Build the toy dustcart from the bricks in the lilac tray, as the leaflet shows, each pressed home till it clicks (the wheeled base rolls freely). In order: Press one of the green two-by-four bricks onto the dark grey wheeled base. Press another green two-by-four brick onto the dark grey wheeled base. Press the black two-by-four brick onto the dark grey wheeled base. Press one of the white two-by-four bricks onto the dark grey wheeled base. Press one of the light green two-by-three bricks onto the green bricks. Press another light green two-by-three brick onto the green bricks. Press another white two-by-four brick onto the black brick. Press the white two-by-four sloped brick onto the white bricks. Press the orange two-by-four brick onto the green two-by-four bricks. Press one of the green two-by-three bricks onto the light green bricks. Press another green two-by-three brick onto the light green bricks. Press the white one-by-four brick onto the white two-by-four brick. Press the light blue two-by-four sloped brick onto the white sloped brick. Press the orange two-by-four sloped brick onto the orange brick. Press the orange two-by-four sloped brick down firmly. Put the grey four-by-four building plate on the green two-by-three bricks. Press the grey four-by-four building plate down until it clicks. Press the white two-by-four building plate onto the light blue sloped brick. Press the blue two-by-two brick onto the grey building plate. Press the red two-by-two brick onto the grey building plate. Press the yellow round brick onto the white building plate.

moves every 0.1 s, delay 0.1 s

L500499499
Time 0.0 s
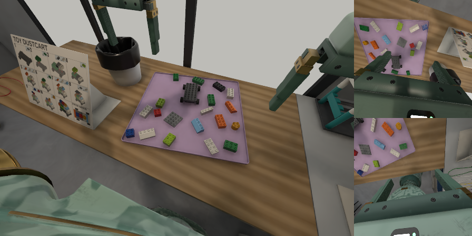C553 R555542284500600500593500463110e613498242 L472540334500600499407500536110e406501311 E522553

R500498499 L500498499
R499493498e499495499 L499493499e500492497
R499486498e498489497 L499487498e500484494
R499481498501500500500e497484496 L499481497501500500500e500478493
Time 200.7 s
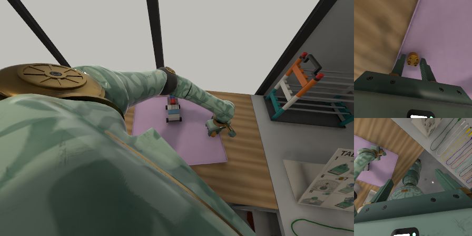C556 R585542269500600499569500427110e609497201 L549667336500600500405500470031e488575338 E547556

hold
L499498500
L499493500
L498487501
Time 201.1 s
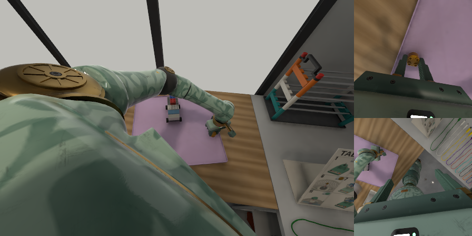C556 R585542269500600499569500427110e609497201 L549667336500600500405500470030e488575339 E547556

L490480506500501501500e489485513
L480475511500503501500e479480519
L469472517500503500500
L461472520500504500500
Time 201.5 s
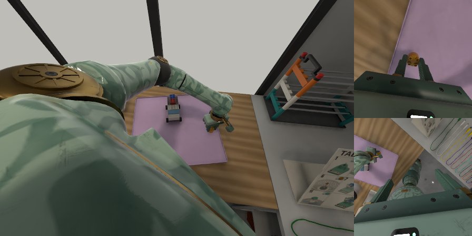C556 R585542269500600500569500427110e609497201 L543658339500600500404500473030e482569344 E547556

L457473523499505501500
L456475524499505501500
L455476524500505501500
L455475524500505500500
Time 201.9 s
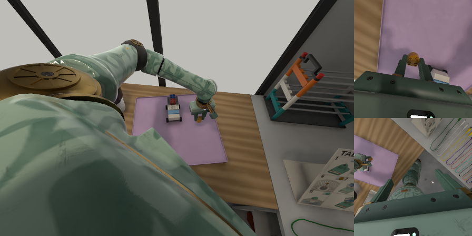C556 R585542269500600500569500427110e609497201 L525646349500600500402500479030e463560351 E547556

L455475524500505500500
L456477524500505501500
L455479524500505501500
L456482524500504501500
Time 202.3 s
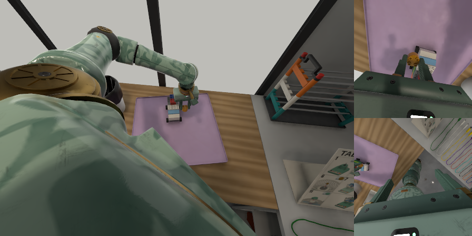C556 R585542269500600500569500427110e610497201 L506636359500600500401500487030e443552352 E547556

L466493518
L478504512500501500500
L489508506500501500500
L497507502
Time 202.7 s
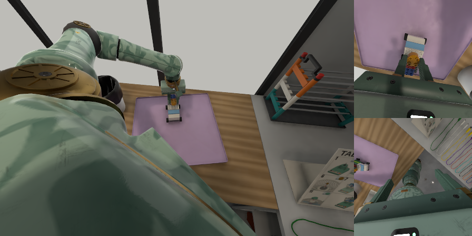C556 R585542269500600500569500427110e610497201 L493634366500600500400500490030e431547349 E547556

L500504499
hold
hold
hold
hold
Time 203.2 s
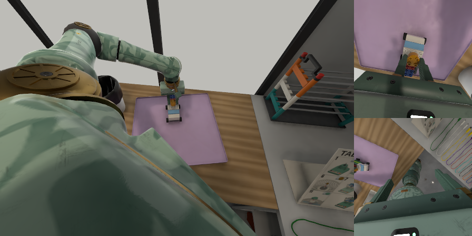C556 R585542269500600499569500427110e609497201 L492635366500600500400500490030e431548349 E547556

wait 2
L500506501499500500500
L501512502498499501500
L500513502
L500511502
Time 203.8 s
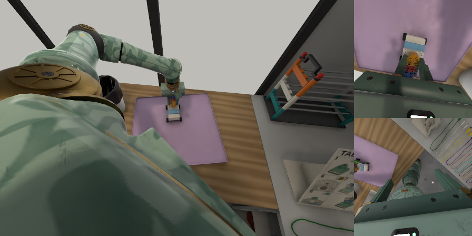C556 R585542269500600499569500427110e609497201 L493639366499600498401499489030e432549349 E547556

L500507501
L500504500
hold
L500501500
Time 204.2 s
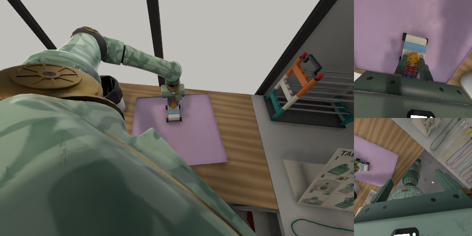C556 R585542269500600499569500427110e609497201 L493642367499600498401499489030e434551350 E547556

L500503500
L500506499
L500507499
L500509500e504500501
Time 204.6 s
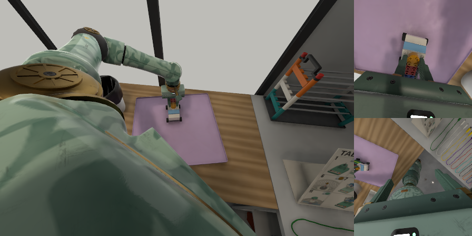C556 R585542269500600500569500427110e610497202 L493643367499600499401499490030e434551350 E547556

hold
hold
L500505499
L500502499
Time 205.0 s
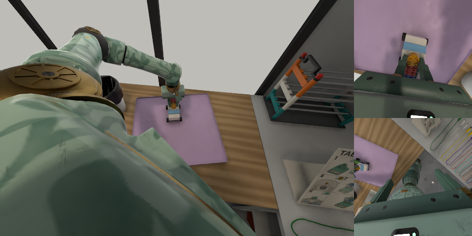C556 R585543269500600500569500427110e610497202 L493643367500600499401499490030e435551350 E547556

L500501499
hold
hold
hold
